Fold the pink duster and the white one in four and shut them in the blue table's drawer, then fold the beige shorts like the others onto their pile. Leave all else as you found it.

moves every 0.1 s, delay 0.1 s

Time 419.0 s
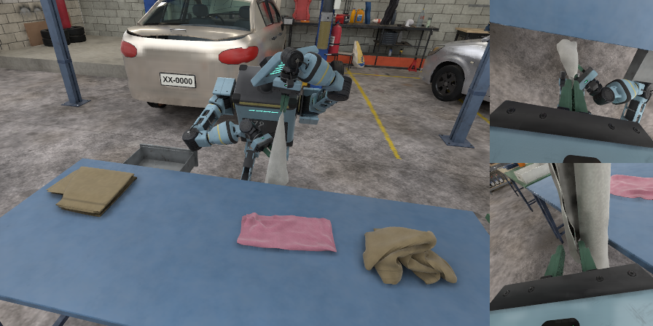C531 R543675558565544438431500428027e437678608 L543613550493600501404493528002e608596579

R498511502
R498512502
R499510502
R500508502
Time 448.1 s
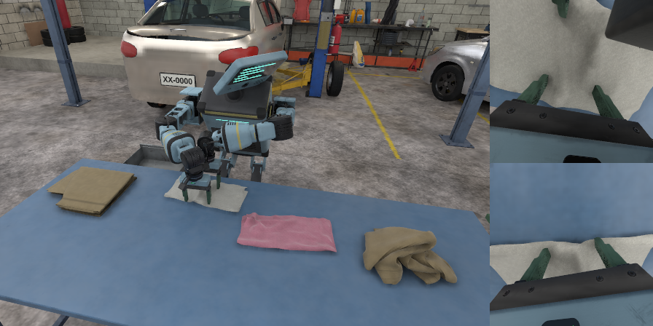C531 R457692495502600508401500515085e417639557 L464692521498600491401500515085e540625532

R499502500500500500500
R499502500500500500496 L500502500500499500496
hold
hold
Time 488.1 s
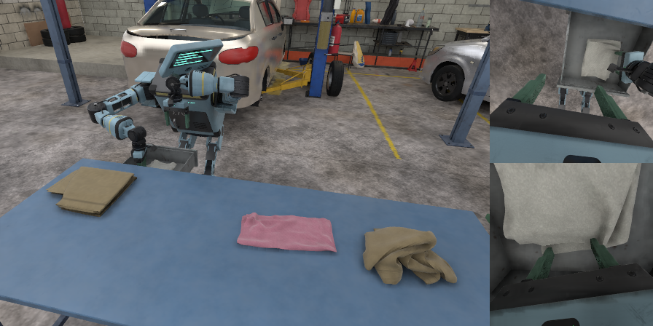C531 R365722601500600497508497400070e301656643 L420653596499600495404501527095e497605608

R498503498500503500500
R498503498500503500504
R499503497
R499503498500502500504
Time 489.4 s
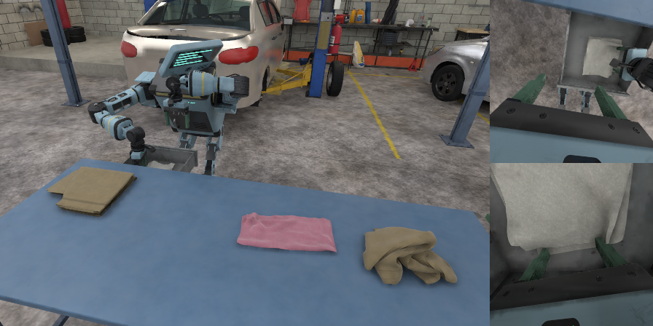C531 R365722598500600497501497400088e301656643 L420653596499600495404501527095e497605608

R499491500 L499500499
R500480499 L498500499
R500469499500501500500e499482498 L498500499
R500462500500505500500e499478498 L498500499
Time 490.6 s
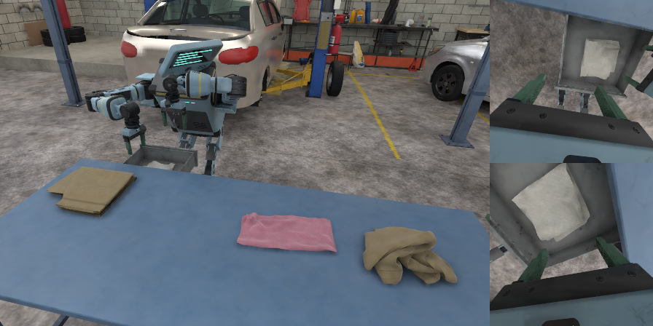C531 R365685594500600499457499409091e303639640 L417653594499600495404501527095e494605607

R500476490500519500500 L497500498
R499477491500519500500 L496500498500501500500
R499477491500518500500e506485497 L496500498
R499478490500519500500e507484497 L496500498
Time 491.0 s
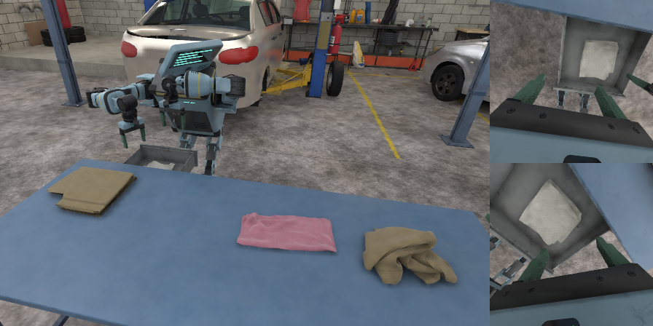C531 R365675590500600500434500425091e306633638 L415653593499600495404501528095e492606607

R500479489500519500500 L497500498
R499479489500519500500 L497499498
R499482490500518500503 L497501498
R499482489500518501500 L497500498
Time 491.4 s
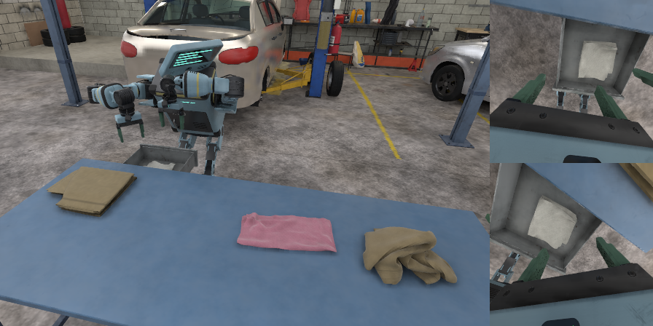C531 R365666585500600500415500447092e309627637 L414653592499600495404501528095e491606607

R498483488500519501500 L497500498
R498484488500519500500 L496500498
R498485489500518500500 L496500498
R499487489500518500500e510486498 L497500498
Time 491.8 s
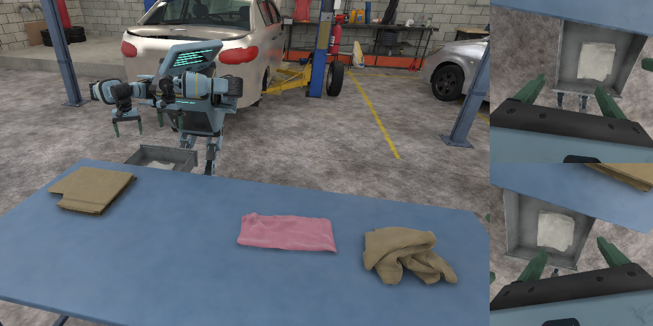C531 R365658580500600500404500472094e314623635 L413653591499600495404501528095e489606606

R499489488499518500500e510482499 L497500498
R498491489499515500500e508488499 L498500499500501501500
R498494492500512500500e507493498 L498500499
R498497495500508500500 L498501499500500500500
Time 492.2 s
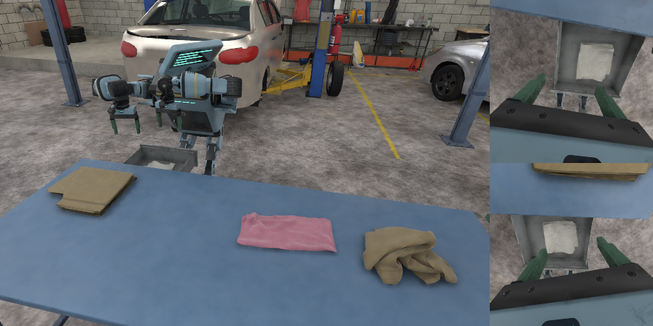C531 R365654576500600500400500496094e318617635 L412653590499600495404500529095e488606606

R499498497500504500500
R500499498500502500500
hold
hold
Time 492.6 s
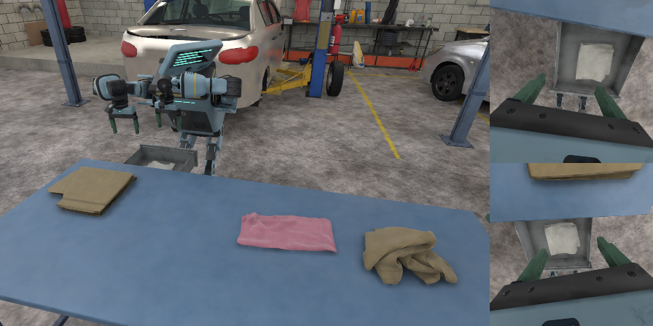C531 R365653574500600500400500503094e319616634 L411653590499600495404500529095e487606606

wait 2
B500502500
B501505500
B501509500
L501500499 B501513500
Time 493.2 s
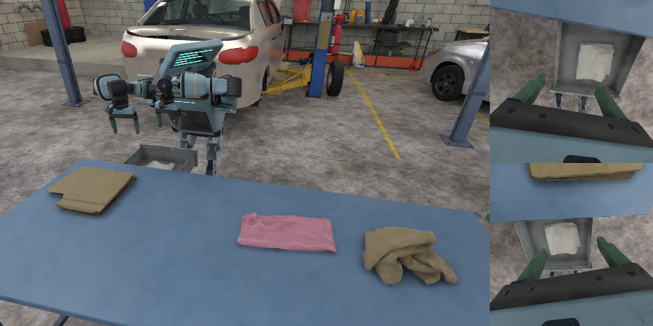C531 R365653574500600500400500503094e320616634 L412653590499600495404500529095e488606606

B501517499
B502520499
R500500500 B503523500
B503526500
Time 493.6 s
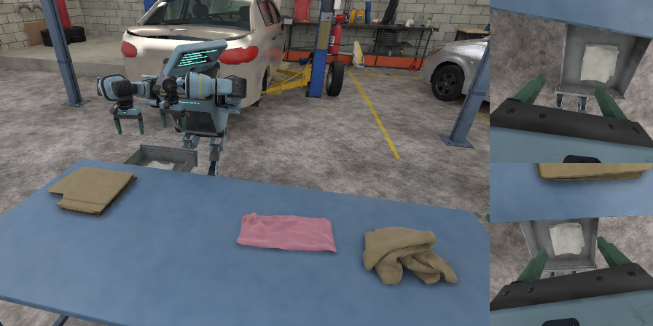C531 R373653572500600500400500503094e329616632 L419653587499600495404500529095e497606603

B503529499
B503532499
R501500500 B503533499
B503535499
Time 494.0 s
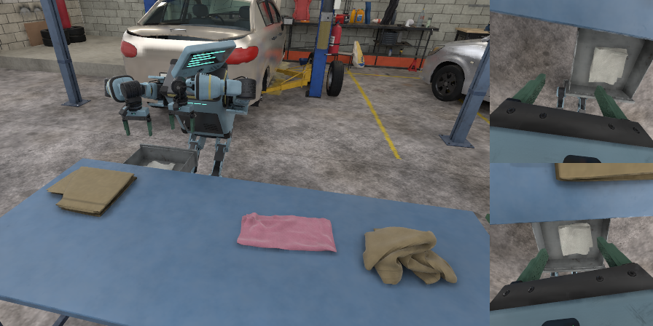C531 R383653569500600500400500503094e338616629 L430653584499600495404500529095e506606600

B504536499
B504537500
B504538500
B504539499
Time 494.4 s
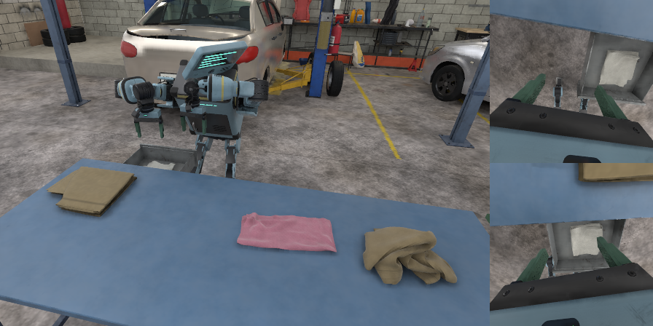C531 R398653564500600500400500503094e353616624 L445653579499600495404500529095e521606595

B504539499
B504539499
B504538499
B503536499
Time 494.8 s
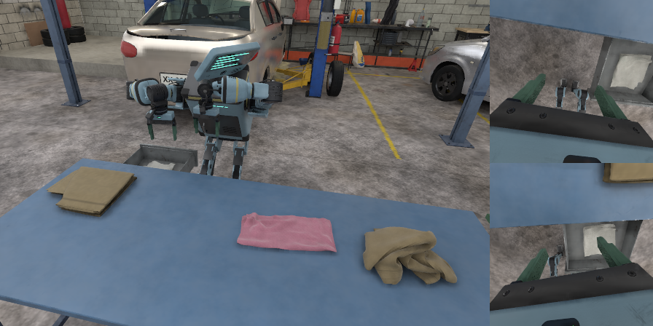C531 R414653559500600500400500504094e369616619 L461653574499600495404500529095e537606590

B503534500
B503533500
B503531499
B503529499
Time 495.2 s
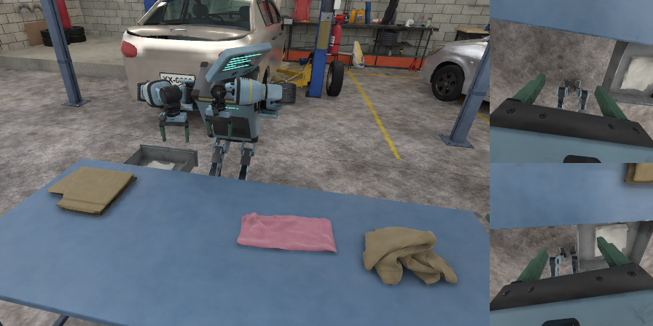C531 R428653555500600500400500504094e384616615 L475653570499600495404500529095e552606585

B503526499
B503523500
B502519500
B501516500
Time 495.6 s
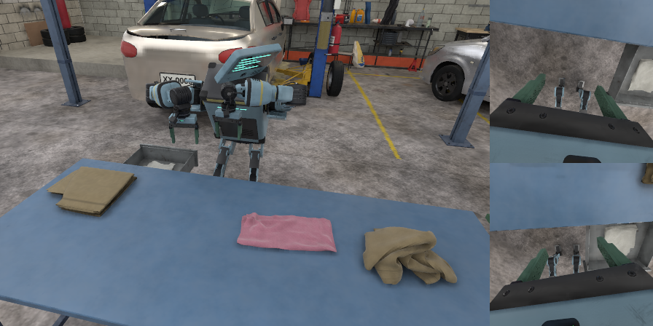C531 R440653551500600500400500504094e396616611 L487653566499600495404500530095e564606581

B501513499
B501509499
B501505500
hold
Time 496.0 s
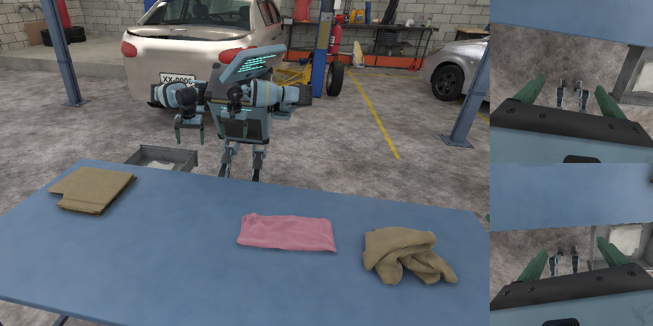C531 R444653549500600500400500504094e400616610 L491653564499600495405500530095e568606579

B502502500
B504505500
B507509500
B510513500
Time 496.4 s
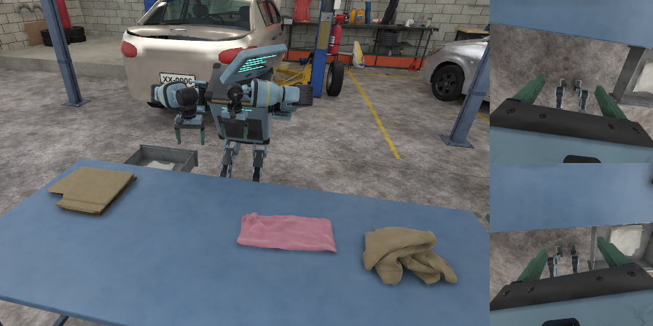C531 R445653548500600500400500504094e401616609 L492653564499600495405500530095e569606578

B513517499
B515520499
B517522500
B519525500
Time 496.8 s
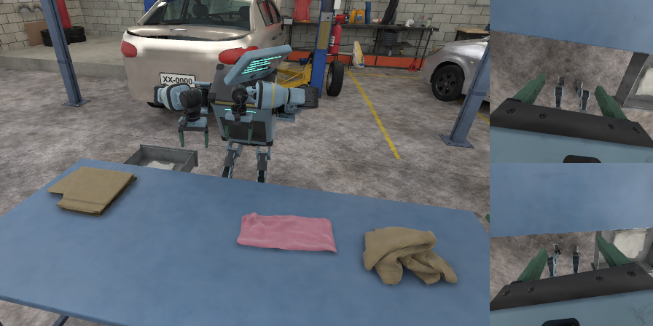C531 R451653542500600500400500504094e406616603 L497653557499600495405500530095e574606572

B521527499
B523529499
B525531499
B527534499
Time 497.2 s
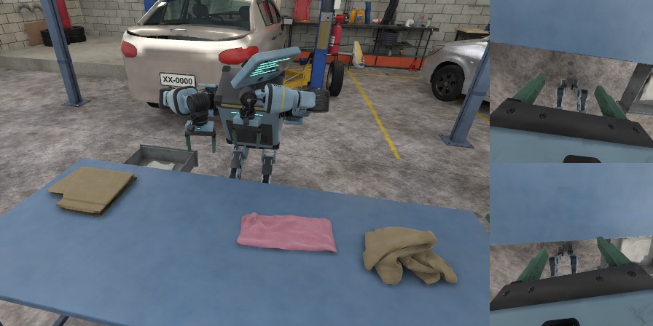C531 R460653531500600500400500504094e416616591 L507653546499600495405500530095e583606560

B528535499
B528537499
B529538499
B530539499
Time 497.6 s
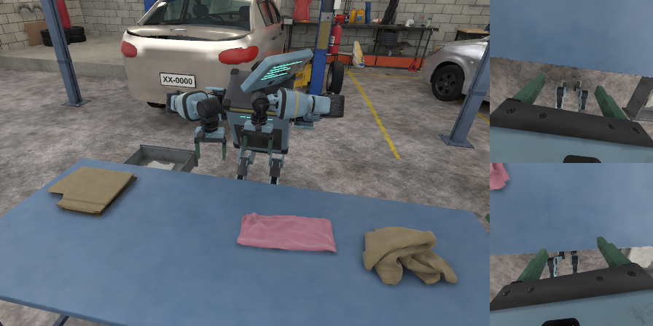C531 R473653514500600500400500505094e431616573 L520653529499600495405500530095e599606541

B530539500
B531539500
B531539499
B530539499
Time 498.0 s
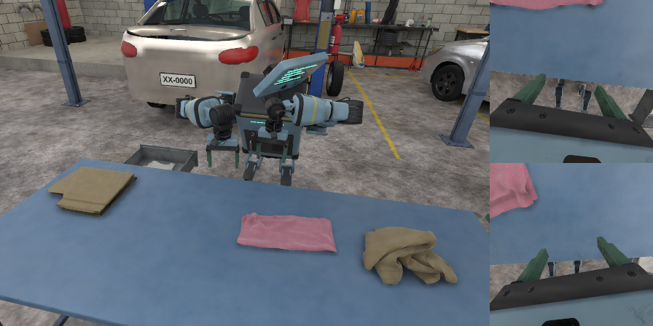C531 R485653499500600500400500505094e441616560 L532653514499600495405500530095e609606528

B529538499
B529536499
B528535499
L499500500 B526534499
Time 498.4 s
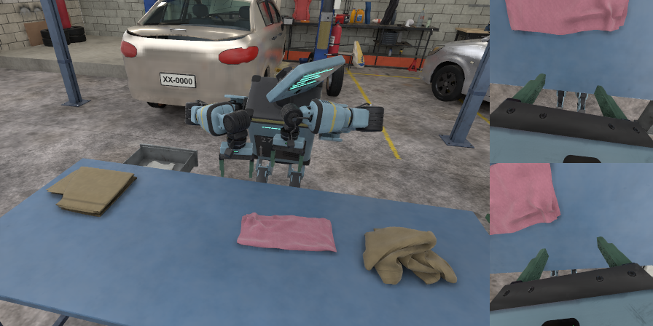C531 R500653481500600500400500505094e457616541 L547653496499600495405500531095e625606508

B525532499
B524530499
B522528500
B519525500
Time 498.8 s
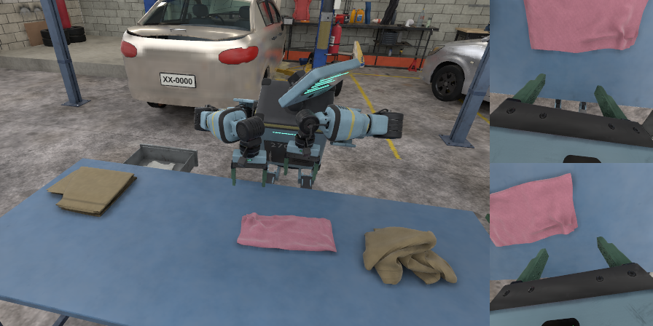C531 R510653468500600500400500505094e468616528 L557653482499600495405500531095e635606495

B517522500
B515519499
B513517499
B510514500
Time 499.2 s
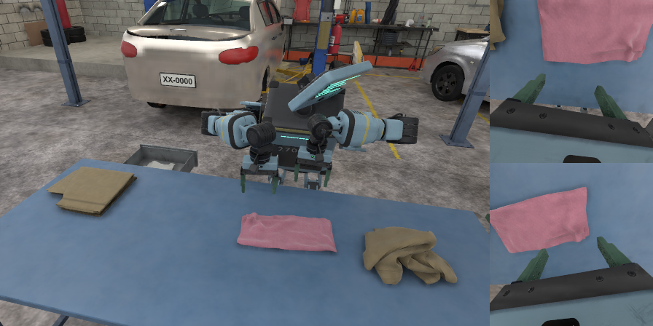C531 R517653459500600500400500506094e475616520 L565653473499600495405500531095e642606486

B508510500
B505506500
hold
hold
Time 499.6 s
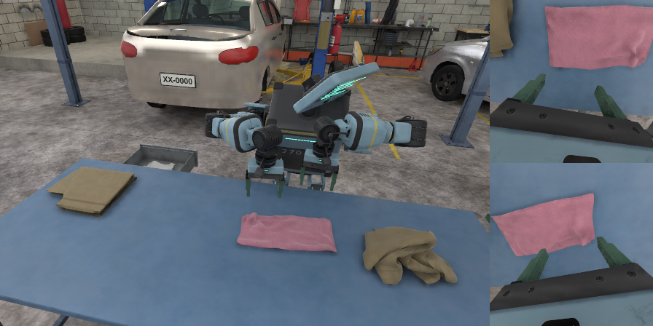C531 R521653455500600500400500506094e477616517 L568653469499600495405500531095e644606483

hold
hold
hold
R501501498 L498502499
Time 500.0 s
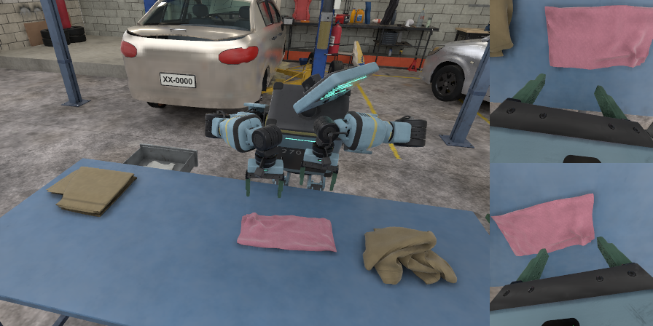C531 R520653455500600500400500506094e477616517 L568653470499600495405500531095e644606483

R502503495 L496503500499499500500
R504506491501500500500 L493507499498498501500
R505509487 L489510498498497501500
R508512484501501500500 L485515497498497501500
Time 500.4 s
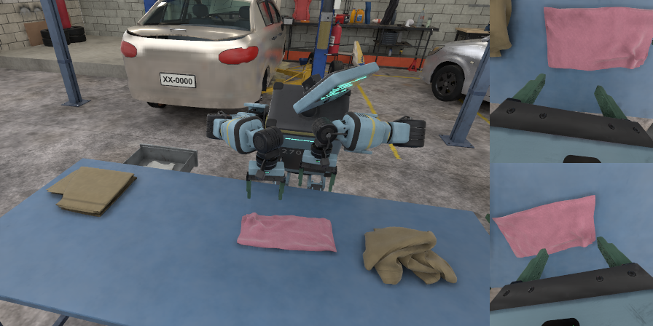C531 R521654453500600501400500506094e479617515 L566655469498600493405500530095e643606483

R508515482501501500500 L483517497497496501500
R509517481501501500500 L482519497496495502500
R509518482502501500500 L481519497496495502500
R510519484 L481520497496495502500
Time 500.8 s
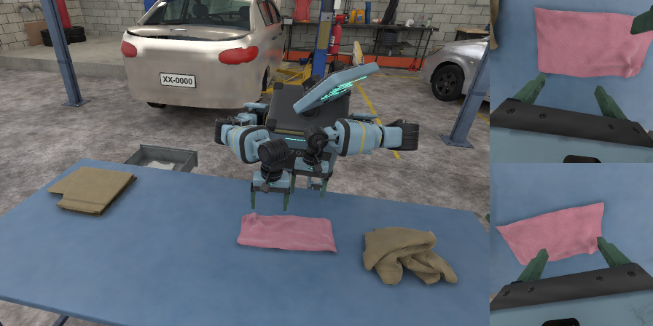C531 R526661445501600503400500507094e491622509 L558663467497599488403500523095e635610481

R510520486501500499500 L482520497496495501500e483504500
R509520489501500499500 L483520497496496501500e484503501
R509521491501501500500 L483520497497496502500
R509522493501501500500 L483522498498497501500
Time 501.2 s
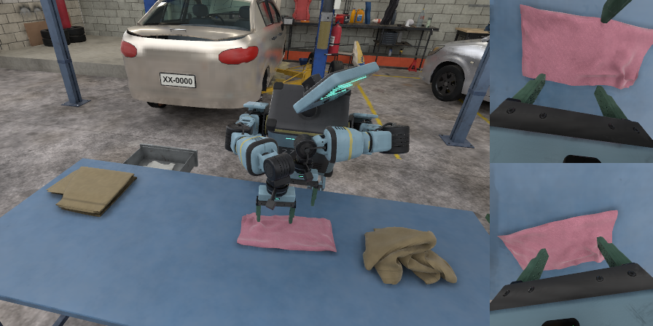C531 R530669440502600506400501507094e498625507 L551670466497598483401500517095e630611481

R509522495501501500500 L484521498498498500500
R508523496501501501500 L485521498499498500500
R508523497501502501500 L486521498499498500500
R507520498 L489518498
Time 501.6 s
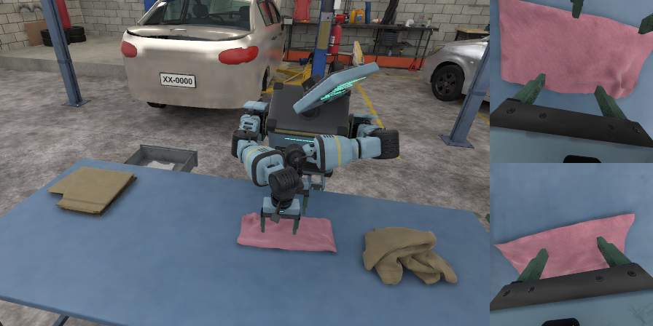C531 R534680438501600508400500509094e505632505 L543681464497598481401500513095e620617480

R505517498500501500500 L491514499499499500500
R503511499 L493510499
R502507500 L496507499
R501506500 L499506500
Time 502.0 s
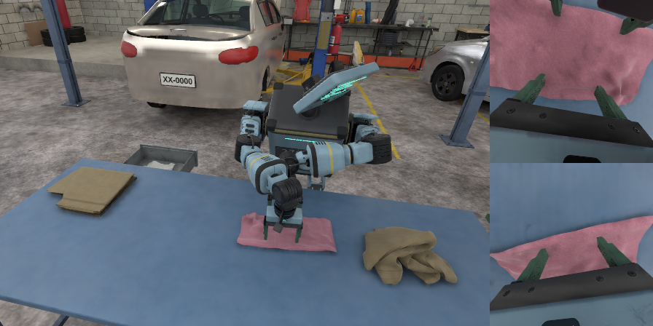C531 R536686437501600508401500511094e506635504 L540686463498598479401500511095e617620480

R501507500 L500506500
R500509500 L500508500e499501500
R500511500 L500510500e498502500
R500510500 L500509500
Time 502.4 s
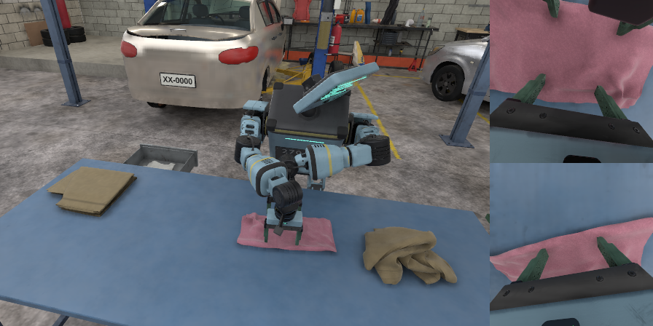C531 R537690437501600508401500511094e506637504 L540690463498598479401500511095e616621480

R500508500 L500508500
L500504500500499500497
R500503500501500500500 L500504500500499500490
hold
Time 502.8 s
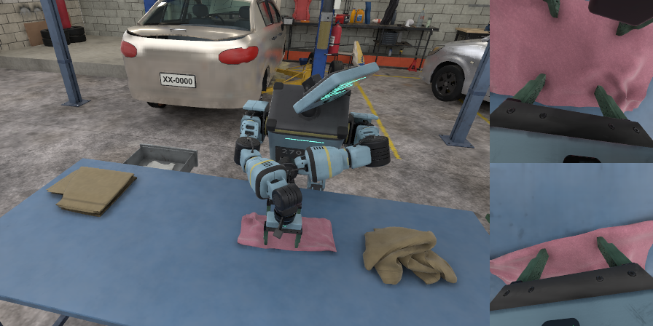C531 R537692437501600508401500511094e506638504 L540691464497598479401500511094e616622480

L501504499500500499509
hold
hold
hold
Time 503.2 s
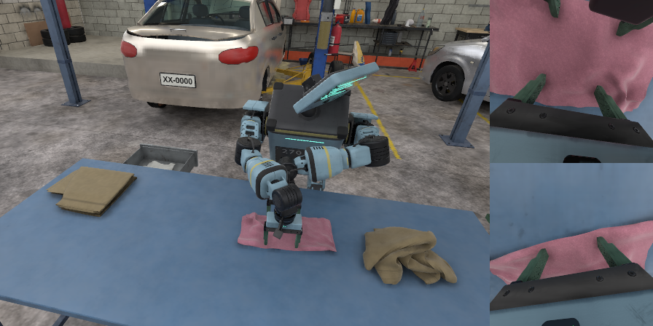C531 R537692437501600508401500511094e506638504 L540691464497598479401500511094e616622480

L500504500
R500503500500500500495 L500504500500500500495
hold
hold
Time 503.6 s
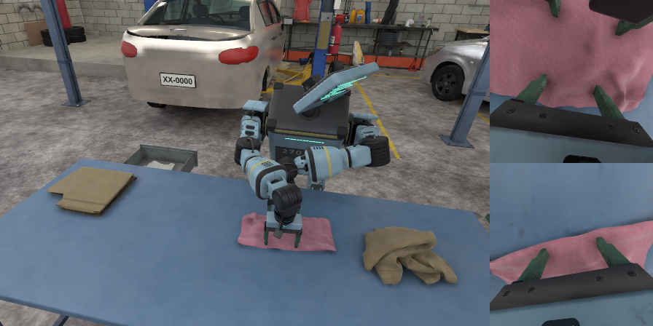C531 R537692437501600508401500511089e506638504 L539691464497598479401499511089e616622480

hold
R500503500501500500496 L501504499501500499496
hold
L500504499500500500500
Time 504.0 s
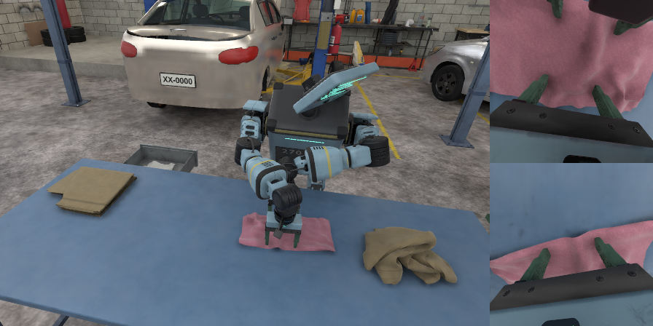C531 R537692437501600508401500511085e506638504 L540691464497598480401500511085e616622480

hold
R499503500500500500495 L501504499500500499496
hold
hold
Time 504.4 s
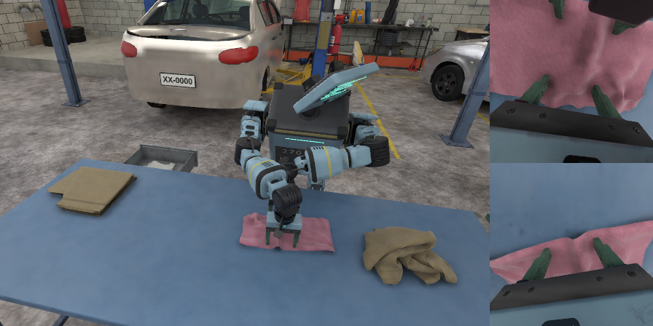C531 R537692437501600508401500511080e506638504 L540691464498598479401500511081e616622480

L501504500500500500500
R500503499501500500497 L500504500500500500496
hold
R500503500 L500504499
